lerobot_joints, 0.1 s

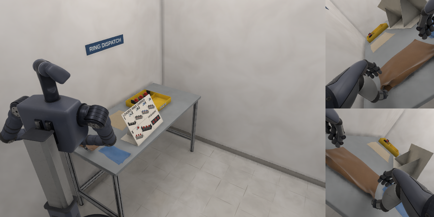R joints 30 -4 -92 73 -17 -87 105, 411 99 56, 20 -4 -98, 96 -22 20, 51, tips 15 14 124, 21 80 125, 4 80 125, -12 80 122, -28 83 109. L joints -2 43 -25 88 52 -22 -15, 481 297 56, 18 -9 -98, -90 39 -20, 50, tips 15 -14 125, 21 -80 125, 4 -80 126, -13 -80 121, -28 -83 109. Torso joints 933. Base. Camera -835 -792 1246, 84 20 -51, 23 -97 0
{"right_j1.pos": 30.1, "right_j2.pos": -3.9, "right_j3.pos": -92.2, "right_j4.pos": 72.9, "right_j5.pos": -17.1, "right_j6.pos": -87.5, "right_j7.pos": 104.7, "right_grip.pos": 53, "right_thumb_x.pos": 14.7, "right_thumb_y.pos": 13.9, "right_thumb_z.pos": 124.2, "right_index_x.pos": 21.0, "right_index_y.pos": 79.8, "right_index_z.pos": 125.4, "right_middle_x.pos": 3.9, "right_middle_y.pos": 79.6, "right_middle_z.pos": 125.2, "right_ring_x.pos": -12.2, "right_ring_y.pos": 80.1, "right_ring_z.pos": 121.8, "right_little_x.pos": -27.8, "right_little_y.pos": 82.6, "right_little_z.pos": 109.0, "left_j1.pos": -1.7, "left_j2.pos": 42.8, "left_j3.pos": -25.0, "left_j4.pos": 88.1, "left_j5.pos": 52.1, "left_j6.pos": -22.2, "left_j7.pos": -15.0, "left_grip.pos": 52, "left_thumb_x.pos": 15.0, "left_thumb_y.pos": -14.3, "left_thumb_z.pos": 124.6, "left_index_x.pos": 21.3, "left_index_y.pos": -79.5, "left_index_z.pos": 125.4, "left_middle_x.pos": 3.9, "left_middle_y.pos": -79.7, "left_middle_z.pos": 125.6, "left_ring_x.pos": -12.7, "left_ring_y.pos": -79.9, "left_ring_z.pos": 121.5, "left_little_x.pos": -27.6, "left_little_y.pos": -82.7, "left_little_z.pos": 109.3, "t1.pos": 932.7, "forward.pos": 0.0, "left.pos": 0.0, "turn_left.pos": 0.0}

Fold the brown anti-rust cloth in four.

{"right_j1.pos": 31.2, "right_j2.pos": -0.3, "right_j3.pos": -91.4, "right_j4.pos": 79.4, "right_j5.pos": -14.8, "right_j6.pos": -87.8, "right_j7.pos": 101.0, "right_grip.pos": 60, "right_thumb_x.pos": 14.7, "right_thumb_y.pos": 10.1, "right_thumb_z.pos": 124.2, "right_index_x.pos": 21.0, "right_index_y.pos": 83.5, "right_index_z.pos": 125.4, "right_middle_x.pos": 3.9, "right_middle_y.pos": 83.1, "right_middle_z.pos": 125.1, "right_ring_x.pos": -12.2, "right_ring_y.pos": 84.3, "right_ring_z.pos": 121.8, "right_little_x.pos": -27.2, "right_little_y.pos": 85.6, "right_little_z.pos": 109.0, "left_j1.pos": -3.8, "left_j2.pos": 39.4, "left_j3.pos": -19.2, "left_j4.pos": 92.5, "left_j5.pos": 42.0, "left_j6.pos": -30.0, "left_j7.pos": -7.0, "left_grip.pos": 60, "left_thumb_x.pos": 15.0, "left_thumb_y.pos": -10.0, "left_thumb_z.pos": 124.6, "left_index_x.pos": 21.2, "left_index_y.pos": -83.4, "left_index_z.pos": 125.4, "left_middle_x.pos": 3.9, "left_middle_y.pos": -83.1, "left_middle_z.pos": 125.6, "left_ring_x.pos": -12.6, "left_ring_y.pos": -84.0, "left_ring_z.pos": 121.5, "left_little_x.pos": -27.5, "left_little_y.pos": -85.7, "left_little_z.pos": 109.3, "t1.pos": 932.7, "forward.pos": 0.0, "left.pos": 0.0, "turn_left.pos": 0.0}
